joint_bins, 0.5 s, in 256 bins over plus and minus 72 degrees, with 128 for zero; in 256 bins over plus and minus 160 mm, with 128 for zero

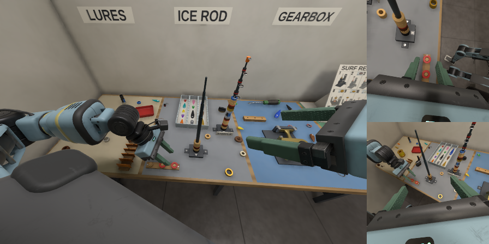R joints 119 47 -60 136 85 -67 33, 413 -51 332, 38 68 -63, 87 -49 0, 110. L joints 78 70 -60 136 81 -60 -15, 384 187 81, 14 -53 -84, -97 -25 -1, 42. Torso joints 363. Base. Head 26 46. Camera 202 35 505, 63 30 -72, 44 -90 0

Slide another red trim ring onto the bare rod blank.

128 128 128 128 128 128 128 254 126 128 127 128 126 130 128 96 128 128 128 128 128 128
